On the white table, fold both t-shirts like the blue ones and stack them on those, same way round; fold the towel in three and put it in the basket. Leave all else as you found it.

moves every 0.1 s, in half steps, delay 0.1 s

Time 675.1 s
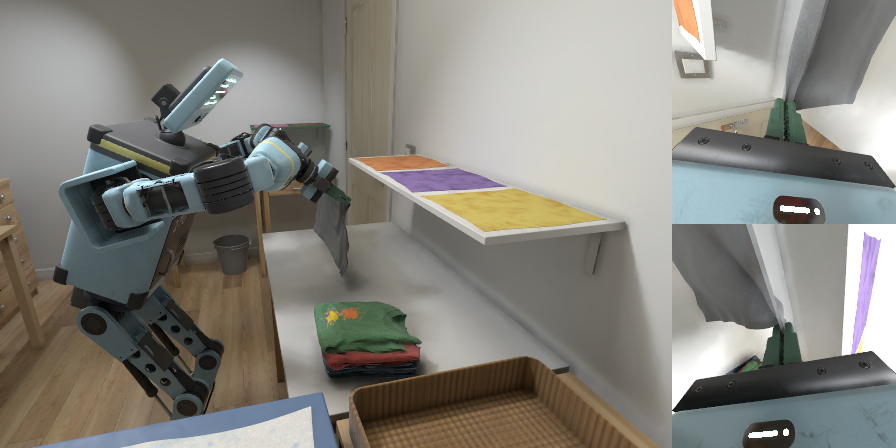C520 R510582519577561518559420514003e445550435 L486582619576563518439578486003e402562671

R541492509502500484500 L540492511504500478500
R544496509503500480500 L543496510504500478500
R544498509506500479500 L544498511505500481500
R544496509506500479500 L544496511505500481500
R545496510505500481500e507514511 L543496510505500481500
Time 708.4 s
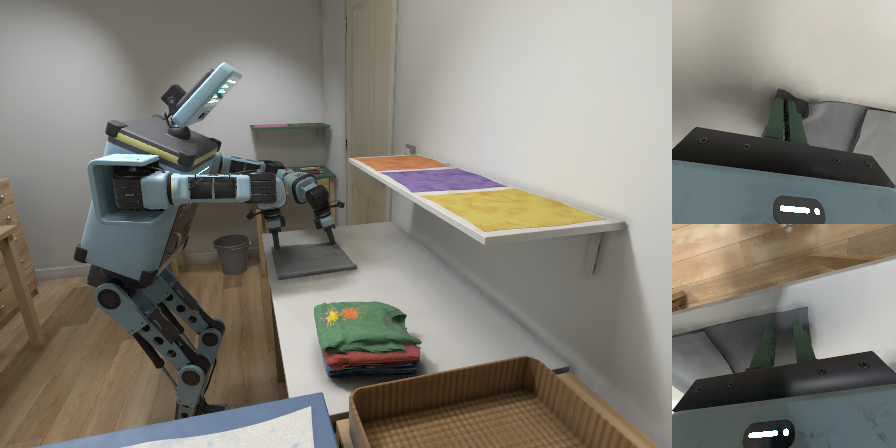C520 R439654604507600501477501597030e442575530 L496656618527596507523501403004e429591671

R502502497
R501504498
R500508500
R500510500
R500510500
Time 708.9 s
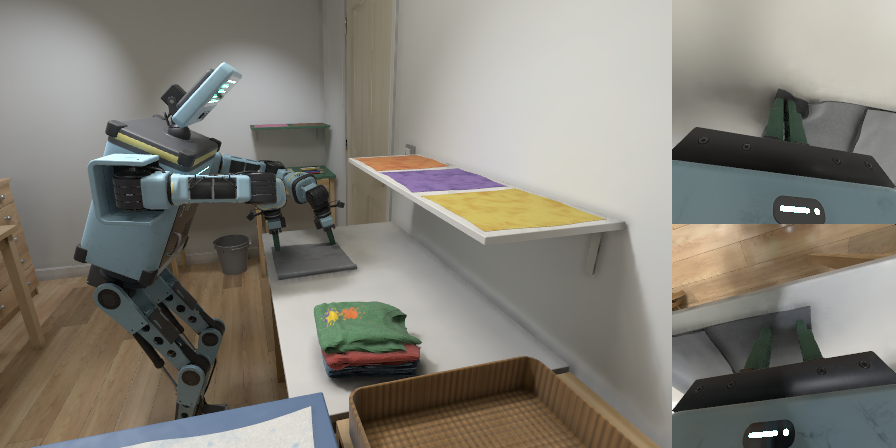C520 R439655603507600501477501597034e442575530 L496656618527596507523501403004e429591671

R500510500
hold
hold
hold
hold
R502504501
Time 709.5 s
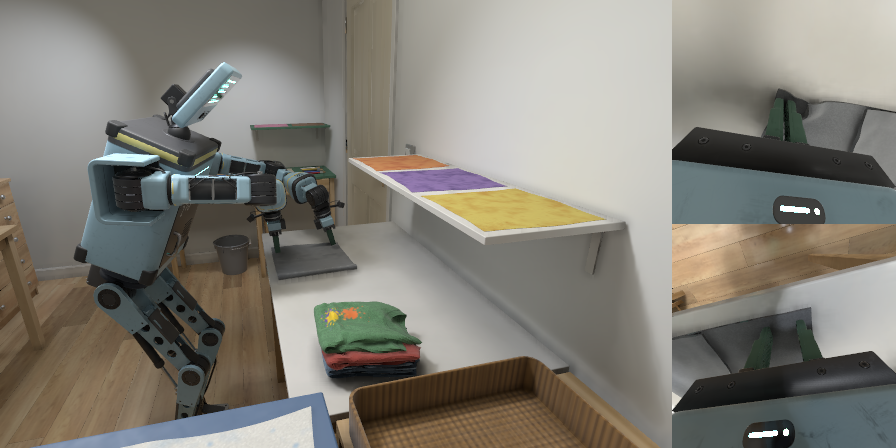C520 R439656603507600501477501597034e442576530 L496656618527596507523501403004e429591671

R502506501
R500506500
R501506498500500500496
hold
R501506498499500502492
R501506496
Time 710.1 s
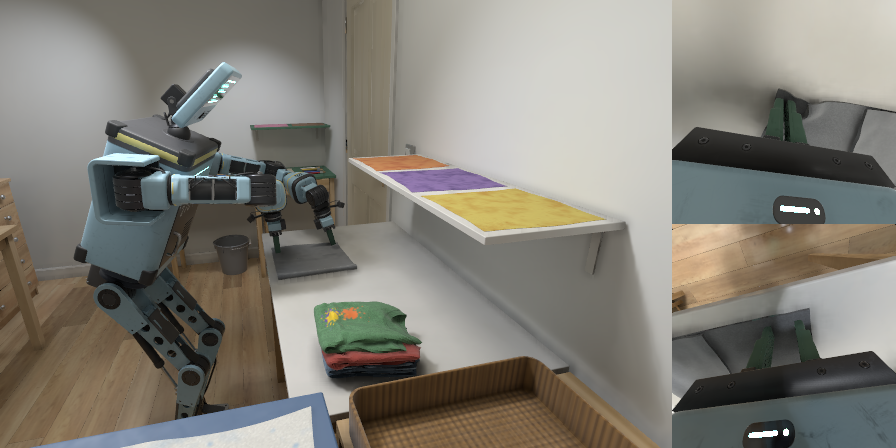C520 R439657603507600501477501597025e442577530 L496656618527596507523501403004e429591671

R501506496500500500496
hold
R501506496500500500496
hold
R501506496498500499495
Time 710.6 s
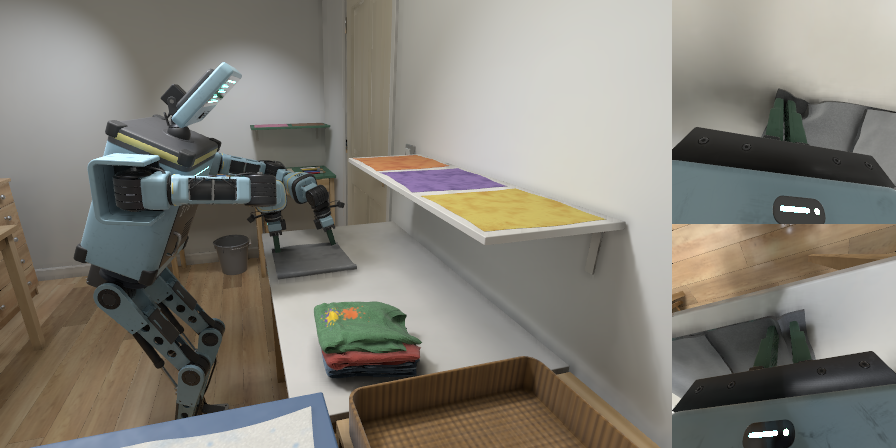C520 R439657603507600501477500597018e443577529 L496656618527596507523501403004e429591671

R502506494
R501506496500500500497
R502504494
R502506494499500502495
R502506494499500502495
